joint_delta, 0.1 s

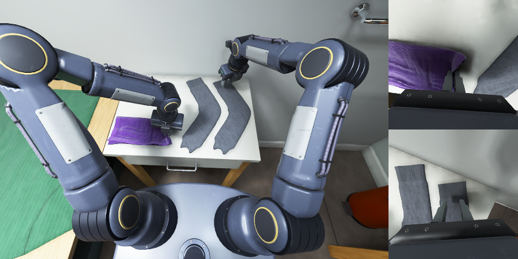R joints -6 52 6 70 -27 50 -5, 638 -117 850, 23 10 -97, 46 -89 1, 30. L joints 4 37 28 119 -55 55 62, 376 130 816, 0 13 -99, -4 -99 -13, 5. Torso joints 448. Base. Head 3 60. Camera 39 4 1444, 49 3 -87, 5 -100 0

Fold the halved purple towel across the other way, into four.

R500499500501500500500500 L558458527512541473433496 B500500500
